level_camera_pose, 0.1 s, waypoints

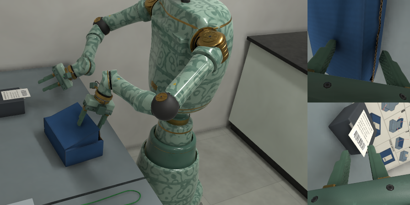R -404 825 1395, -86 44 -24, -47 -88 5, 30. L -155 836 1148, -33 93 -12, 87 36 34, 75. Base. Camera 945, 6 52 85, 99 -12 0
R399706599414544476453412505030 L461709537467593488587536534075 B500500500

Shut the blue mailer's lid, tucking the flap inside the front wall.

R393706603414547480454412489030 L464714538479598492591522535085
